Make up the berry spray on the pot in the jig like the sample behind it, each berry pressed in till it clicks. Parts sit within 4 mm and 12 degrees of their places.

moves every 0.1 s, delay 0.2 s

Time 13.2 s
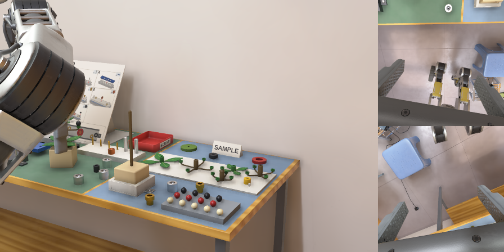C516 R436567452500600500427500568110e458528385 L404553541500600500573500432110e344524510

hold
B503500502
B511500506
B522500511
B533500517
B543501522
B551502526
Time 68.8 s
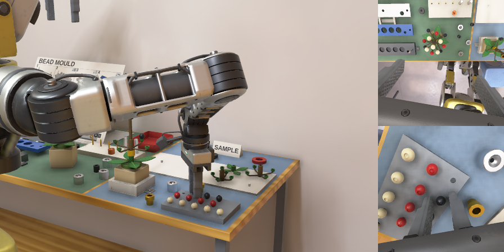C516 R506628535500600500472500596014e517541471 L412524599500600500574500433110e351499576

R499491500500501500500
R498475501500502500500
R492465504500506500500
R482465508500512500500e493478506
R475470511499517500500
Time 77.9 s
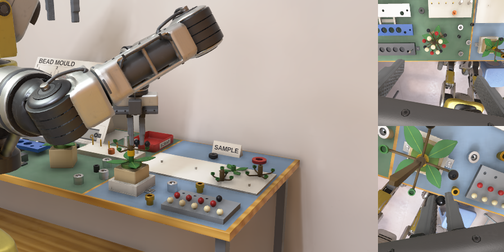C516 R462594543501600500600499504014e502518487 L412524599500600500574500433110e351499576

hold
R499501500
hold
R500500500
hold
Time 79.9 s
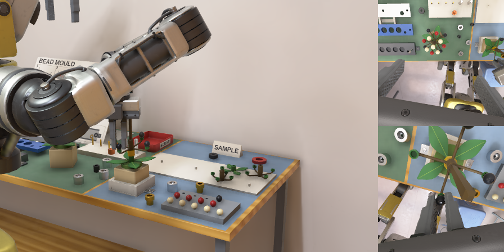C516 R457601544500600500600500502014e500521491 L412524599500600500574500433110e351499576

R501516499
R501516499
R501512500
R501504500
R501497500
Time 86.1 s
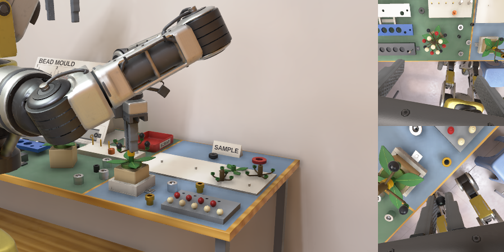C516 R464595535501600500542500409014e506520480 L412524599500600500574500433110e351499576

R479485549500508500493
R479491549501508500500
R483503539501506500500
R491520522500503500500
R498524509
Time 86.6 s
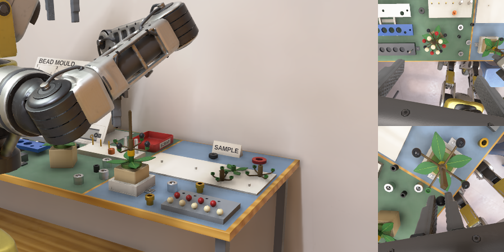C516 R452589559500600499529499404014e491520500 L412524599500600500574500433110e351499576

R500514502501501500500
hold
R501500500
hold
hold
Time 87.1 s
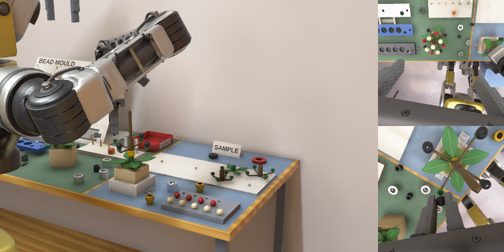C516 R452595562500600500527500404014e490524503 L412524599500600500574500433110e351499576

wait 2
R500501500
R500510500
R500519500
R500515500
hold
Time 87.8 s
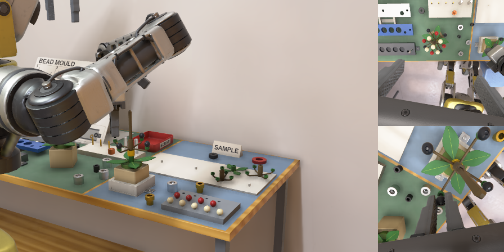C516 R452599562500600500527500404014e490526504 L412524599500600500574500433110e351499576

hold
hold
hold
R500506500
R500510500
R500513499
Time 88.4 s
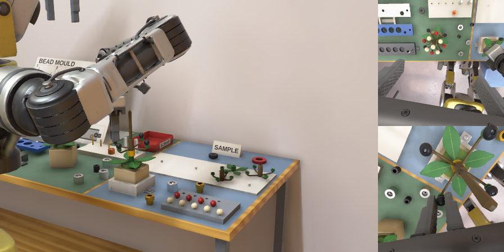C516 R452600562500600500527500404014e490526504 L412524599500600500574500433110e351499576

R501516499e498503503
R501516499e498504503
R501512498
R502505498
R502497498
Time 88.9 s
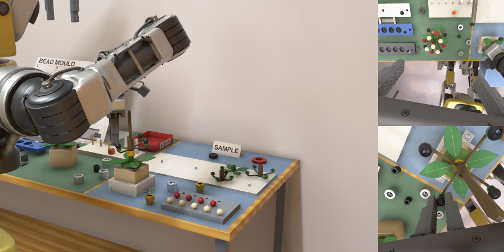C516 R451602562500600501527501404014e490526504 L412524599500600500574500433110e351499576

R501491498
R500488499
R500489500
hold
hold
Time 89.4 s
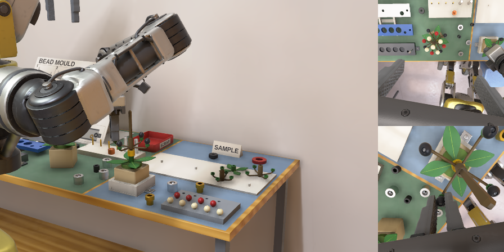C516 R452599562500600500527500404014e490524503 L412524599500600500574500433110e351499576

hold
hold
R500503500
R500507500500500500512
hold
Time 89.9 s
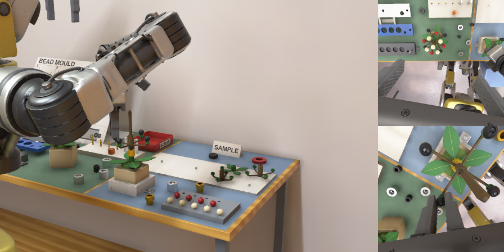C516 R452598562500600500527500404014e490524503 L412524599500600500574500433110e351499576

hold
R500501500
R500498499
R500483500
R503468502500499499504
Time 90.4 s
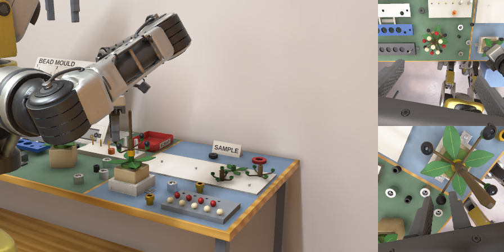C516 R452599562500600500527500404026e490525504 L412524599500600500574500433110e351499576

R513467511501497497500
R526477520503495494500
R535495528505493493500
R540511532505492491500
R542519533505492491500
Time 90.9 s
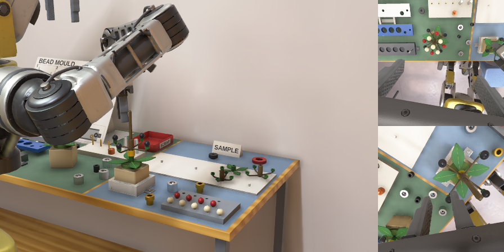C516 R461587569507600505534502406030e489521503 L412524599500600500574500433110e351499576

R543520533506492491500
R546520529507492490500
R547520525507491490500
R549520519507491490500
R551520514506491490500
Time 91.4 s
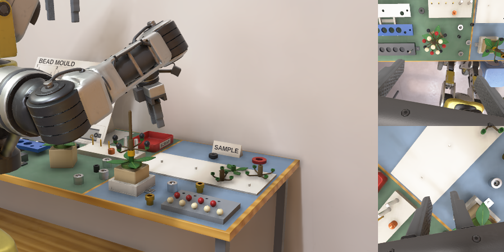C516 R485598585522596517548504413030e489531507 L412524599500600500574500433110e351499576

R553520507506491489500
R553519502507492490500
R552519497507492491500
R551518494506492491500e519508484
R551518492506492490500
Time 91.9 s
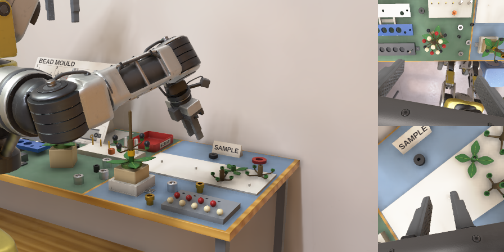C516 R516609588536587533563503423030e497538502 L412524599500600500574500433110e351499576

R549517492506492491500e520516480
R539519493504494493500e516522485
R527519495503496495500e509518492
R513512498e503508496
hold
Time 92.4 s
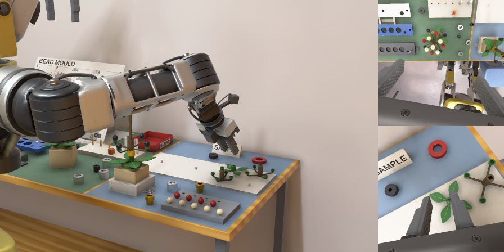C516 R536618585542579544572500430030e506546494 L413524599500600500574500433110e351499576

hold
hold
hold
R500510500
R500520500
R500523500
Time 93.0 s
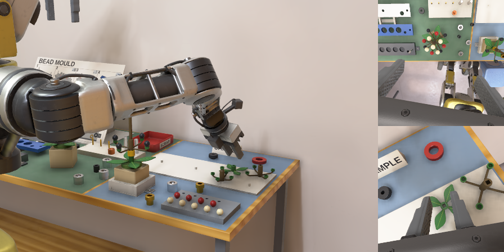C516 R537622584543579544572500431030e506547494 L412524599500600500574500433110e351499576

R500517501
R500509500
hold
R500500500
R500500500500500500480
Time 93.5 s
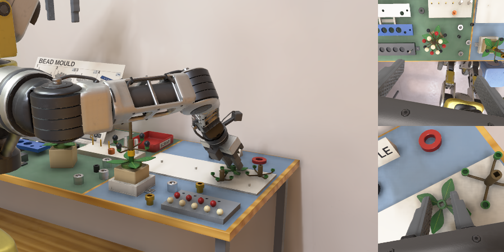C516 R537628584543579544572500430030e505552496 L412524599500600500574500433110e351499576

hold
hold
hold
R500497500
R499484499500500500496
R495470497
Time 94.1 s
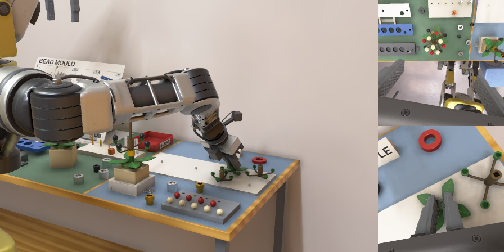C516 R537627584543579544572500430013e505552496 L412524599500600500574500433110e351499576

R484464490
R473466482
R466469477
R464471476
R463472476
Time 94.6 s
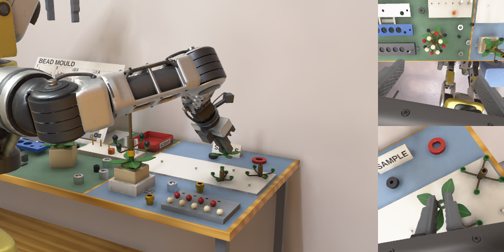C516 R526610578543579545572500431013e509537488 L412524599500600500574500433110e351499576

R463472476
R463472476
R464471476
R463471477
R463472477e493475490
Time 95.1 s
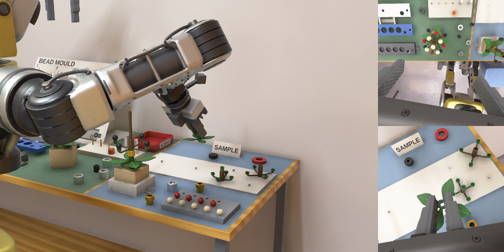C516 R507595565543579545572500431013e509524479 L412524599500600500574500433110e351499576

R463472476e491475491
R463472476e490477492
R463472476e489478493
R464472477e488478493
R469476480
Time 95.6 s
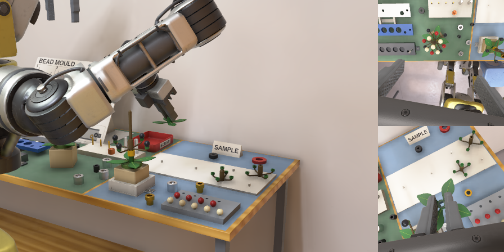C516 R485578551543579545572500431013e504512474 L412524599500600500574500433110e351499576

R475482485
R486490492
R495496497
hold
hold
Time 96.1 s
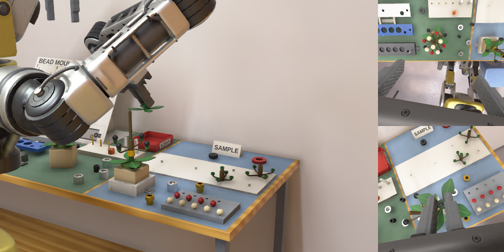C516 R476571546543579544572500430013e501506472 L412524599500600500574500433110e351499576

hold
R488501513
R476501524
R471501527
R475501524501500500500e478497528
R486504514
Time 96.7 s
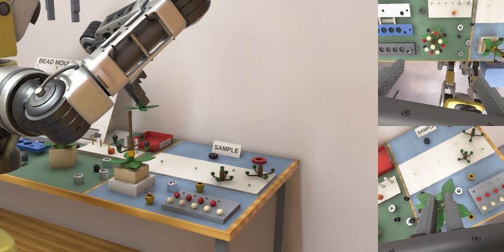C516 R468571554543579544572500430013e495505482 L412524599500600500574500433110e351499576

R495507505
R500508500
R500509499
R500511500
R500515500
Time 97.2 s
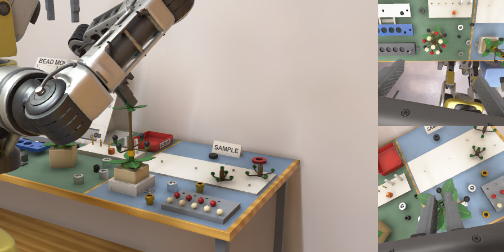C516 R465574557543579545572501430013e491506488 L412524599500600500574500433110e351499576

R500522500
R500529500
R500531500
R500528500
R500521500
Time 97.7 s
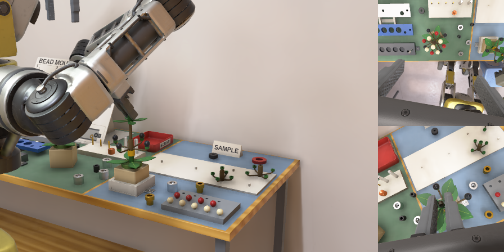C516 R465587557543579545572500430013e492511493 L412524599500600500574500433110e351499576

R500514500500500500517e498505506
R500507500e498501502
Re499499500
hold
hold
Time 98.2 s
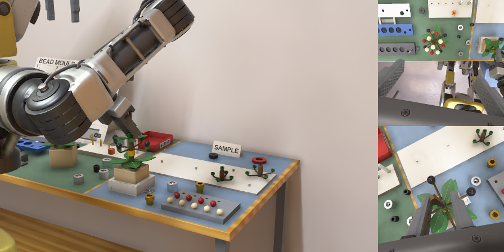C516 R465594557543579545572500430030e491514496 L412524599500600500574500433110e351499576

hold
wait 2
R498484497
R496467494
R495456493
R500454493
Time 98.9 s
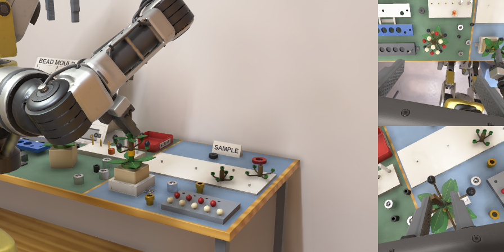C516 R464587556543579545572501430030e491511493 L412524599500600500574500433110e351499576

R516463498
R533478503e516496474
R544499507
R546514510
R546523511
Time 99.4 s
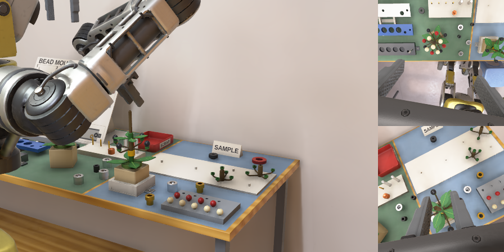C516 R475572556543579545572501430030e497507480 L412524599500600500574500433110e351499576

R546524511
R546525511
R545525511e513518495
R545524511
R545523510
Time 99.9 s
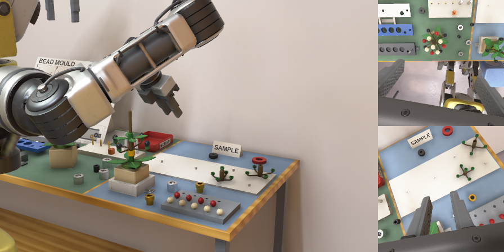C516 R500585562543579544572500430030e507518476 L412524599500600500574500433110e351499576

R546524510
R546524511500500500500
R545524511e506520504
R545524511e504519506
R545524511e502519509
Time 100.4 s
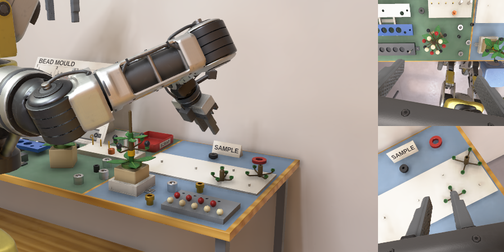C516 R525598567543579544572500430030e512529476 L412524599500600500574500433110e351499576

R545524512e501523511
R544523512
R542523511
R533523509
R522522506
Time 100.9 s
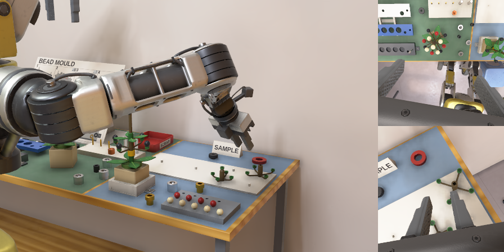C516 R549611573543579544572500430030e512542482 L412524599500600500574500433110e351499576

R510513504
R503504502
hold
hold
hold
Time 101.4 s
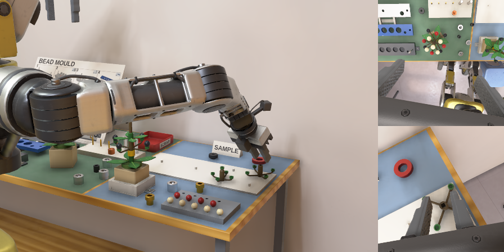C516 R555618574543579544572500430030e511549485 L412524599500600500574500433110e351499576

R499510500
R499519500
R500522500
R500516501
R500509500
hold
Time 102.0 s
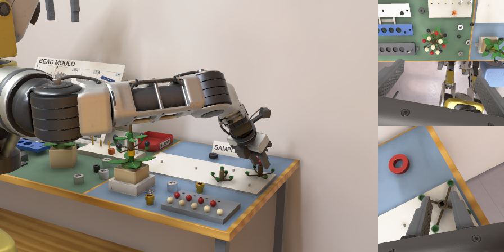C516 R555625574543579544572500430030e511553487 L412524599500600500574500433110e351499576

hold
R500500500500500500480
hold
hold
hold
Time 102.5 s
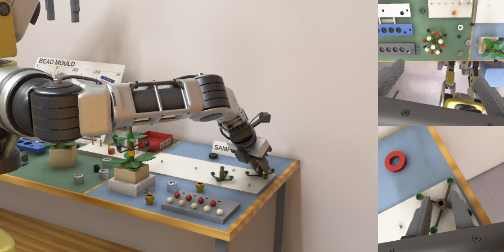C516 R555626574543579544572500430013e510554487 L412524599500600500574500433110e351499576

R499497500
R497483499500500500497
R492468497
R478463491
R464468484e507464479
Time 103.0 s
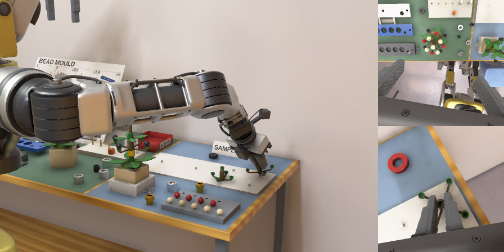C516 R553619574543579545572500430012e512549485 L413524599500600500574500433110e351499576

R456472481e504464479
R454474480
R454475480
R453474482
R452474484e495477492
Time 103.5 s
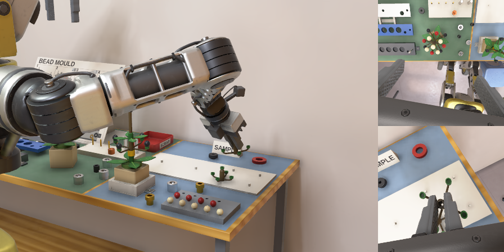C516 R531603565543578545572500431011e514532474 L412524599500600500574500433110e351499576

R452474486e492476497
R451474489
R450474491
R450475494
R450475496
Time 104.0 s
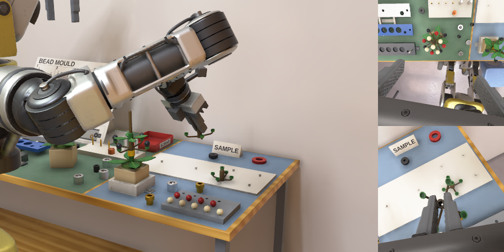C516 R505589558543578545572500430011e510520472 L412524599500600500574500433110e351499576

R450474498e479477516
R450474500e475476518
R450474501
R452476502
R459483502
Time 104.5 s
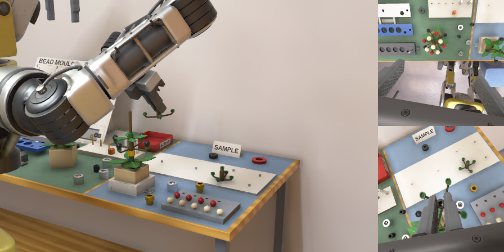C516 R476574557543579544572500430011e499509480 L412524599500600500574500433110e351499576

R469491501
R483496500
hold
hold
hold
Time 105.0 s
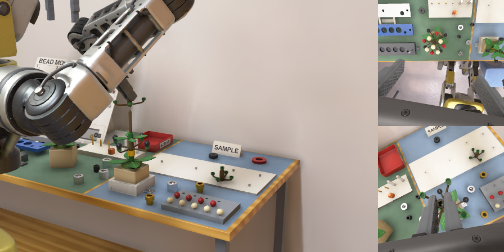C516 R464570557543579544572500430011e491505486 L412524599500600500574500433110e351499576

hold
R500505500499499500500
R500508500498498500500
R500510500
R500510500
R500513500
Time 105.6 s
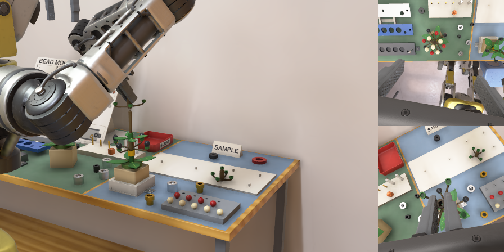C516 R465573557542580544573499432011e492506487 L412524599500600500574500433110e351499576

R500518500
R500529500
R501530501e498510512
R500525500
R500517500500500500518
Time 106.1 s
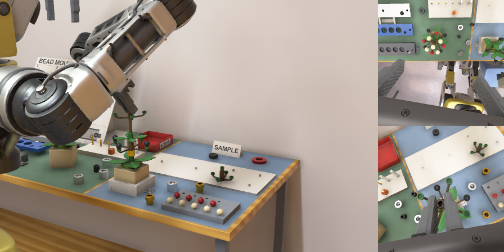C516 R465582557542580544573499432012e492510491 L412524599500600500574500433110e351499576

R500509500
hold
hold
hold
hold
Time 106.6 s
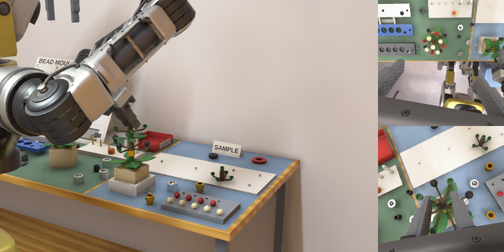C516 R465588557542580544573499432030e492512493 L412524599500600500574500433110e351499576

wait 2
R494487492
R488478483499501501496
R493488470497505505500
R504507460495509509500
R512520456493511512500e523507477
R514525458492511512500
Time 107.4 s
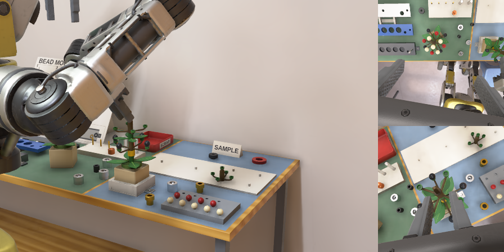C516 R462583548540583539570500428026e495509487 L412524599500600500574500433110e351499576

R517527464492511512500
R520528471492511512500
R524528480492511513500
R528527489493511512500
R532526498493512512500
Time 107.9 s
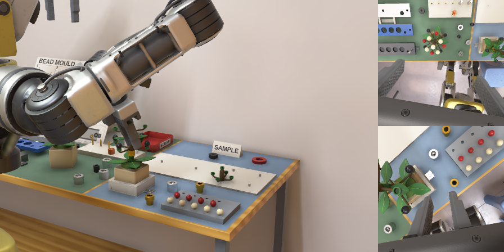C516 R471597529526594520553504415026e509519473 L412524599500600500574500433110e351499576

R535526504492512512500
R537527509492511512500
R535530510493510511500
R525535508496507508500e504522506
R514539505498504504500
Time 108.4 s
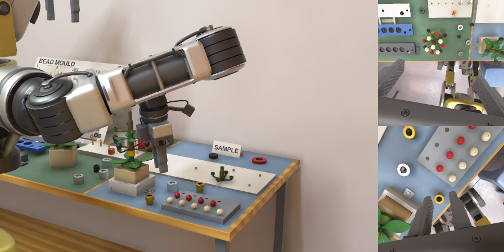C516 R491614530504600502531501405026e516533467 L412524599500600500574500433110e351499576

R506534502
R502524501
R500512500
hold
hold
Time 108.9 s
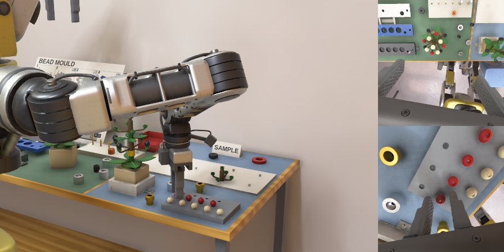C516 R495628531500600500528500404026e517541471 L412524599500600500574500433110e351499576

hold
hold
R500499500500500500486
hold
hold
hold
